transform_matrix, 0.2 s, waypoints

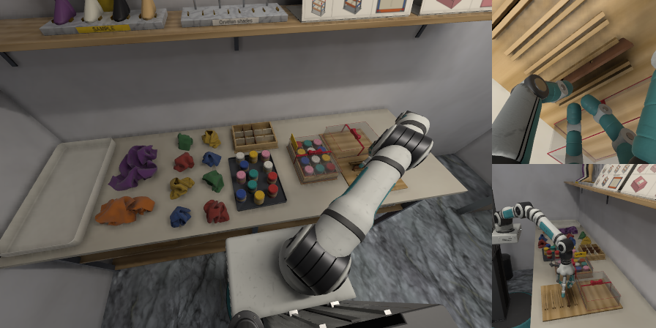R 482 -595 103, 0 -5 -100, 100 2 0, 17, tips 0 -16 146, 113 -36 129, 10 13 147, -10 13 147, -113 -37 129. Base. Camera 14 171 854, 58 -9 -81, -16 -99 0
matrix: -0.022 1.000 -0.003 0.482 0.999 0.022 -0.047 -0.595 -0.047 -0.004 -0.999 0.103; gripper: 0.017; thumb: 0.000 -0.016 0.146; index: 0.113 -0.036 0.129; middle: 0.010 0.013 0.147; ring: -0.010 0.013 0.147; little: -0.113 -0.037 0.129
base: 0.000 0.000 0.000

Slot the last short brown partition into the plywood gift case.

matrix: -0.024 1.000 -0.002 0.482 0.998 0.024 -0.052 -0.595 -0.052 -0.003 -0.999 0.076; index: 0.112 -0.036 0.130; ring: -0.009 0.013 0.147; little: -0.113 -0.036 0.129
